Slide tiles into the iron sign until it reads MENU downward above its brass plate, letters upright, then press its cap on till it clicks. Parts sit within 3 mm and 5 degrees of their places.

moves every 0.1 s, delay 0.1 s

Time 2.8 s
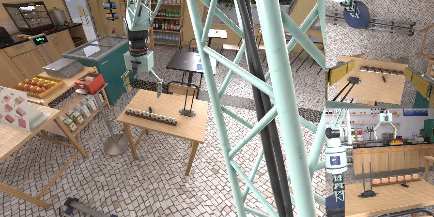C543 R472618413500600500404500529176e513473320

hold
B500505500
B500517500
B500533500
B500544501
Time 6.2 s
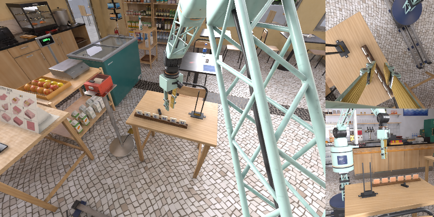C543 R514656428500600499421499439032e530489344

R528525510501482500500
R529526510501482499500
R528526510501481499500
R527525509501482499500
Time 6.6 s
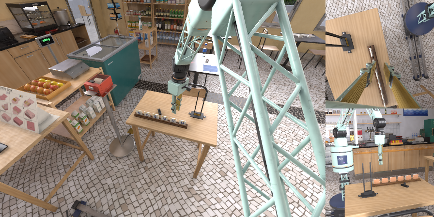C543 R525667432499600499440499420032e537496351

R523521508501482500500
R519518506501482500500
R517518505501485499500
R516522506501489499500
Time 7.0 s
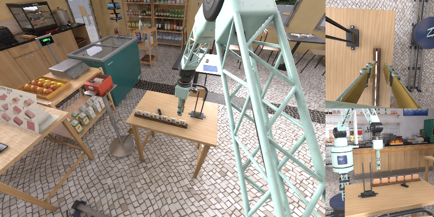C543 R535676435499600499463499407032e542502357

R515527505501494499500
R513529504
R507523502
R502515501
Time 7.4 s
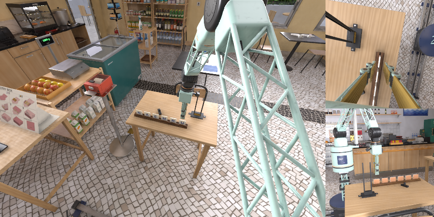C543 R540687437500600499470499405032e545510363

R500507500
hold
hold
hold
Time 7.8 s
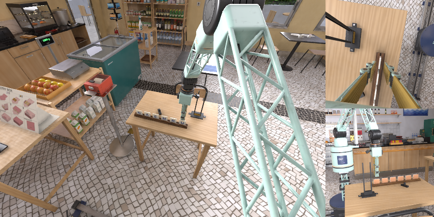C543 R541690437500600500470500405032e545512364

hold
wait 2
R500506500
R501512500
R501519500
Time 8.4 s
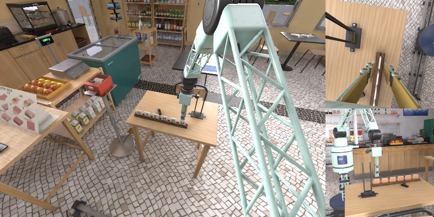C543 R541691437500600500470500405032e545514366

R500520500
R500517500
R500512500
R500505500
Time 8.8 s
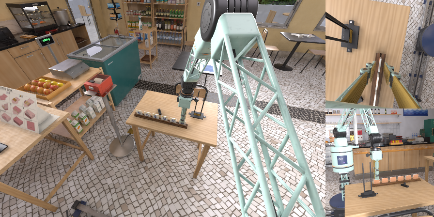C543 R541698437500600499470500405032e545518368

hold
hold
R500500500500500500468
hold
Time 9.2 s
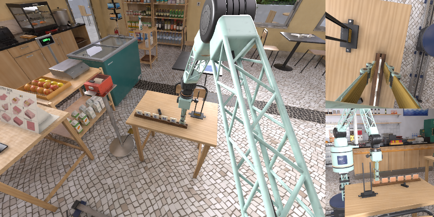C543 R541699437500600500470500405032e545519368

hold
hold
hold
hold
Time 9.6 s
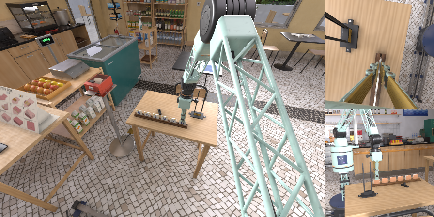C543 R541699437500600500470500405006e545519368

R500499500
R500493500
R500486500
R500477500
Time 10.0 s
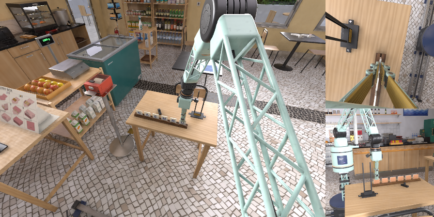C543 R541698437500600500470500405006e545518368

R500473500
R500476500
R500484500
R500494500
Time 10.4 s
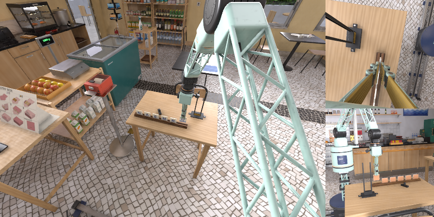C543 R541688437500600500470500405006e546511364

hold
hold
hold
R503495502
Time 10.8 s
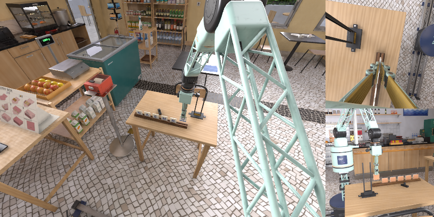C543 R541687437500600500470500405006e546510363

R506488505
R511477509
R516469513
R521462516
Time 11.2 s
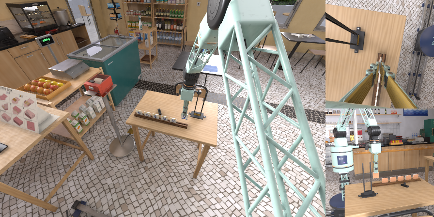C543 R544680440500600500470500405006e547508362

R523458518
R523456519
R523456519
R523457519
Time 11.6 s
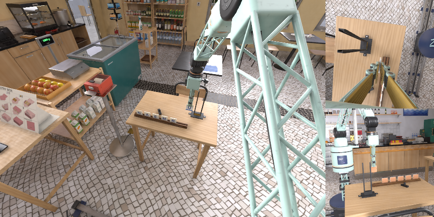C543 R553663447500600500470500405006e553502358

R523456519
R524456519
R524458520
R527461521
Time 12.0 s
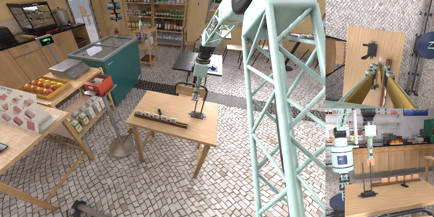C543 R563644455500600500470500405006e559498355

R528467522
R527479522
R524489520
R519498515
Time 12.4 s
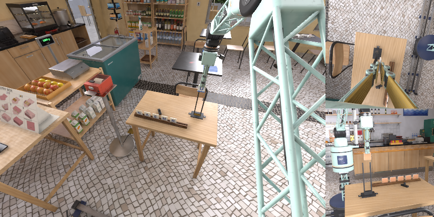C543 R574632464500600499470499405006e565500356

R512501510
R505502505
hold
R500501500
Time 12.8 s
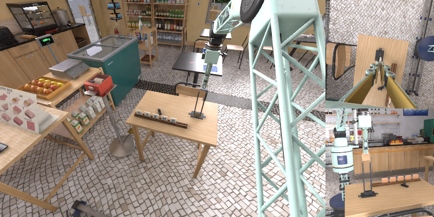C543 R578632467500600499470499405006e568504358

hold
hold
hold
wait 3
R499503500
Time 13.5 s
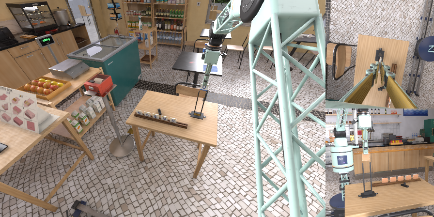C543 R578632467500600500470500405006e567504358

R498507500
R498511500
R499512500
R500513500
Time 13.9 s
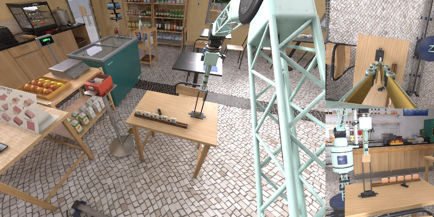C543 R578635467500600500470500405006e567505359

R500515500
R500524499
R500533500
R500542500
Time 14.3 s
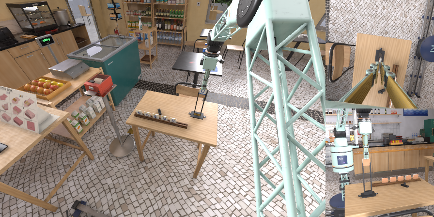C543 R578643467500600500470501405006e567507361

R500547500
R500548500
R500548499
R500548500
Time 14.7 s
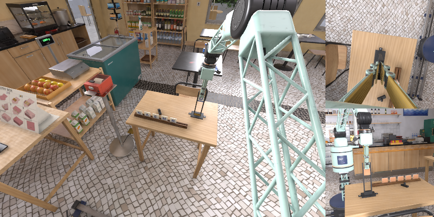C543 R578663467500600499470499405006e568516366

R500548500
R500546500
R500542499
R500533499
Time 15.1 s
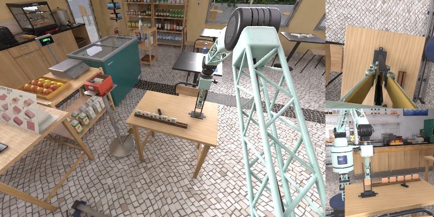C543 R578682467500600499470499405006e568527372

R500524499
R500516500
R500510500
R500504500
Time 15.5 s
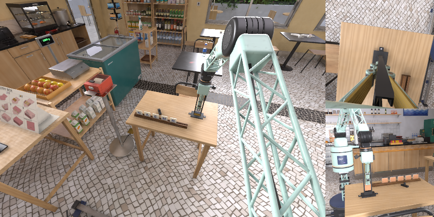C543 R578692467500600500470500405006e569533375

hold
hold
hold
R500500500500500500526
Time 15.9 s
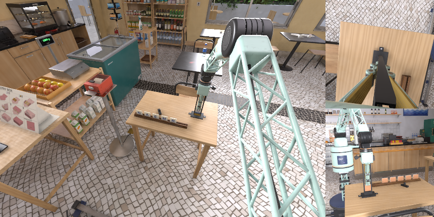C543 R578693467500600500470500405006e569534376

hold
hold
hold
hold
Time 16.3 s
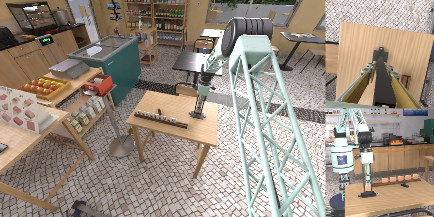C543 R578693467500600500470500405032e569534376

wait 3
R494499502
R486498504
R473495508
R463494511500500500500
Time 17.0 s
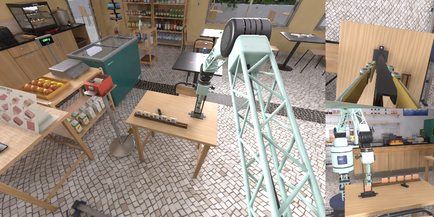C543 R575692468500600500470500405032e567534376

R453493511
R449494509
R446495504
R445496500
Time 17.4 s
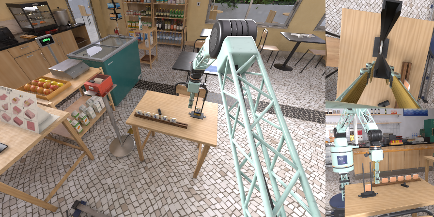C543 R557689472500600500470500405032e556535377

R445497497
R446497497
R445497497
R445496497
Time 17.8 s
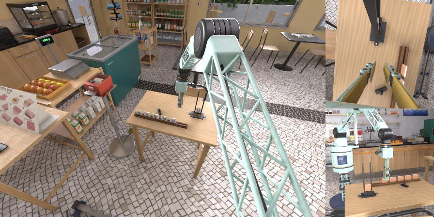C543 R535688471501600500470500405032e542534376

R445496497
R445496498
R445497497
R445497497
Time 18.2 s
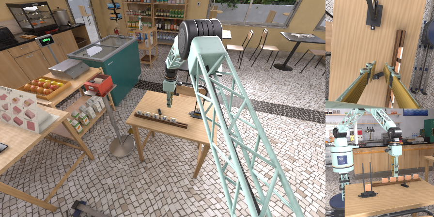C543 R512686470501600500470501405032e528534374

R446497497
R446497497
R445497497
R445496497
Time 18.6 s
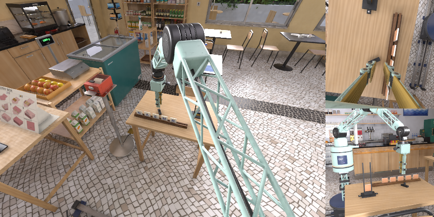C543 R486685468501600500470500405032e512538372

R445496498
R446498497
R446500497
R449503498
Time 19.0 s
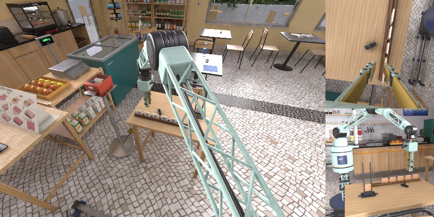C543 R466683467501600500470500405032e502542370

R459511498
R472519499
R486519499
R495514500
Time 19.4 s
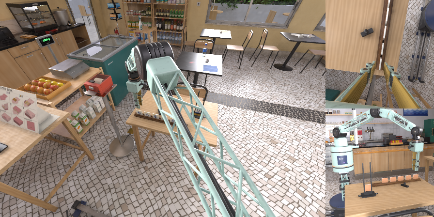C543 R449687466501600500470500405032e492551370

R500507500
hold
hold
hold
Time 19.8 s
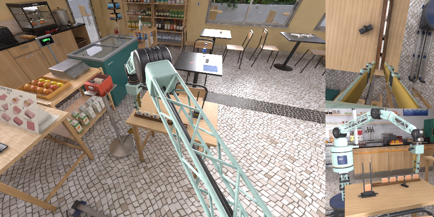C543 R448691466500600500470500405032e491554370

hold
hold
hold
R499506500
R499513499
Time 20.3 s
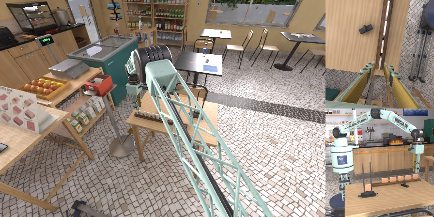C543 R448691467500600500470500405032e491553370

R500520499
R500521500
R500517500
R500513500
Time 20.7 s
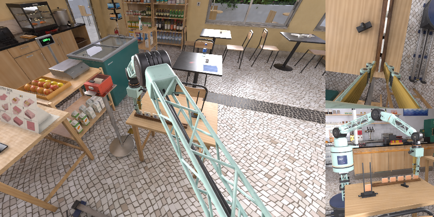C543 R448699466500600500470500405032e490558371

hold
R500502500
hold
R500500500500500500468
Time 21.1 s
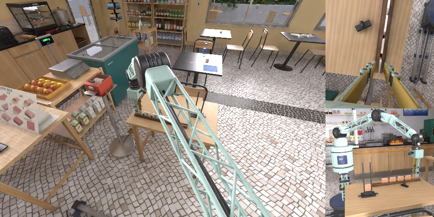C543 R448701466500600500470500405032e490560372

hold
hold
hold
hold
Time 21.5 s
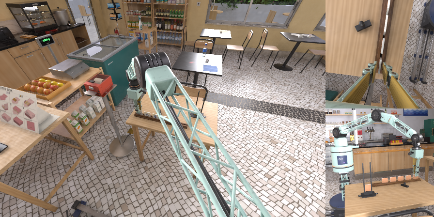C543 R448701466500600500470500405013e490560372

hold
hold
hold
R500499500
R500493500
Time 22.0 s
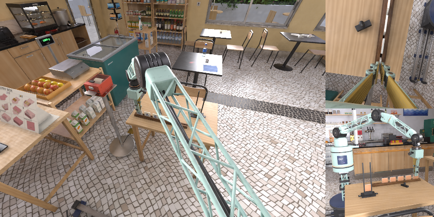C543 R448701466500600500470500405005e490560372

R500486500
R500477500
R500473500
R500475500
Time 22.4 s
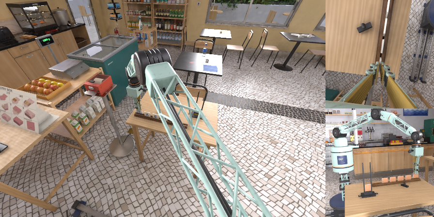C543 R448693466500600501470500405005e491554370

R500483500
R500494500
hold
hold
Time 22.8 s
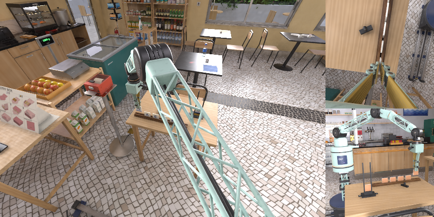C543 R448689466500600500470500405005e491552370

hold
R500493500
R503484500
R514474500
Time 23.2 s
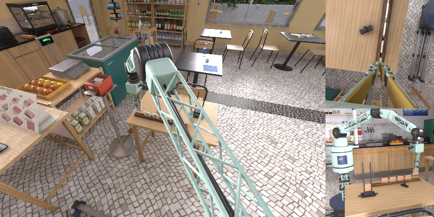C543 R448687466500600500470500405005e491551369

R527470500
R541471500
R550473500
R554476500
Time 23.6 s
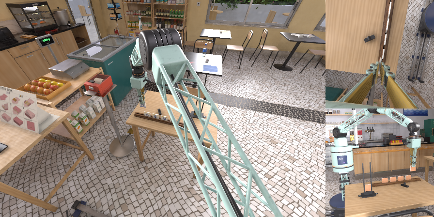C543 R460676466500600501470501405005e498539368

R554476500
R554476500
R554476500
R555476500
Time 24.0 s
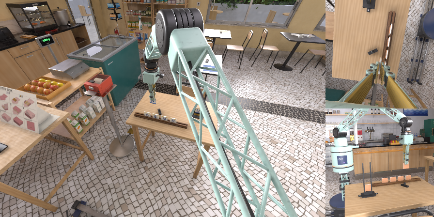C543 R485665467499600501470501405005e515524366

R554476500
R554476500
R554477501
R554477500
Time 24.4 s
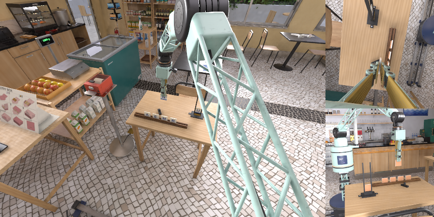C543 R505656467499600501470500405005e525516364

R554477500
R554475500
R554476500
R553477500
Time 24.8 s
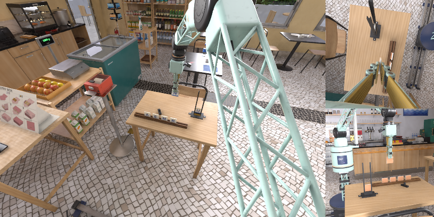C543 R527646467499600501470500405005e538509362

R553478500
R555480501
R556482500
R556487500
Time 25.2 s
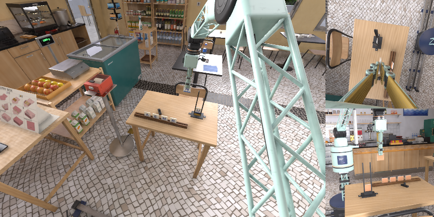C543 R550637467499600500470500405005e551504359

R555492500
R550497501
R541501501
R528502500
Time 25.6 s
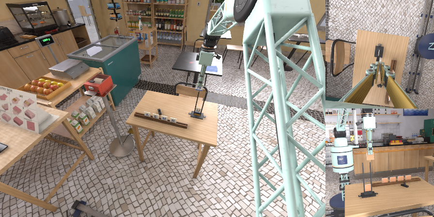C543 R571634467499600500470500405005e563504359

R517502500
R508500500
hold
hold
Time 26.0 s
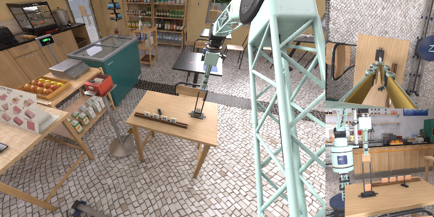C543 R578635467500600500470500405005e568504359

hold
R500504500
R500509500
R500512500
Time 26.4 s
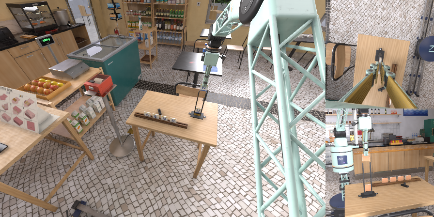C543 R578636467500600500470500405005e567505359

R500513500
R500516499
R500523500
R500534500
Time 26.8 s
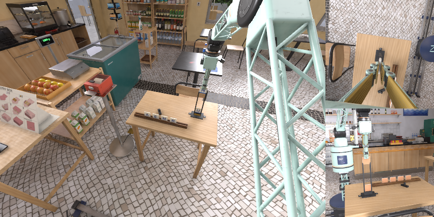C543 R578643467500600500470500405005e568508361

R500543500
R499549500
R499549499
R500548499
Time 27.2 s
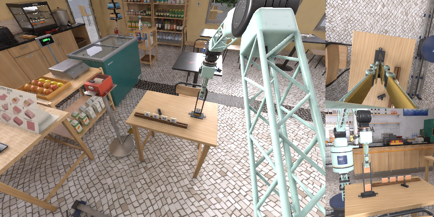C543 R578660467500600500470500405005e568514366

R500544500
R500536500
R500527500
R500517499
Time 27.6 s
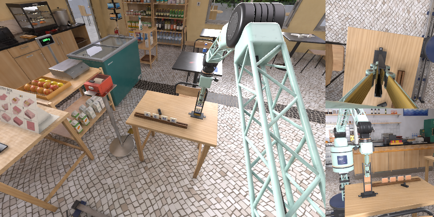C543 R578677467500600499470499405005e568524371

R500510499
R500505500
hold
R500500500
